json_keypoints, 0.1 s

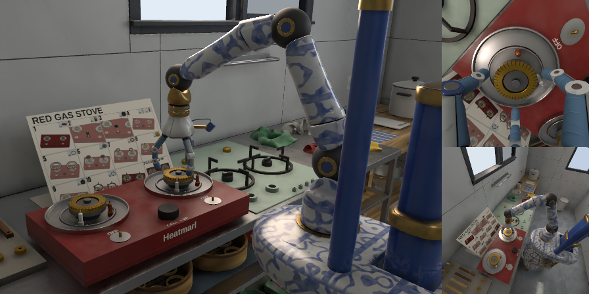R 470 151 134, 0 0 -100, -34 94 0, 99, tips 0 -57 146, 50 29 147, -50 29 147. Base. Camera -426 914 576, 66 -69 -31, -71 -70 4
{"arm": {"points": [469.8, 150.9, 253.8, 490.3, 95.3, 133.7, 449.8, 207.1, 133.9], "thumb": [0.0, -57.1, 146.5], "index": [49.9, 28.7, 146.6], "middle": [-50.0, 28.9, 146.6]}, "base": [0.0, 0.0, 0.000]}

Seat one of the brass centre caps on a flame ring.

{"arm": {"points": [470.6, 149.7, 256.6, 490.9, 94.5, 136.6, 450.8, 205.4, 136.7], "thumb": [0.0, -53.8, 146.5], "index": [47.5, 27.3, 146.5], "middle": [-47.6, 27.5, 146.6]}, "base": [-0.1, 0.0, 0.000]}
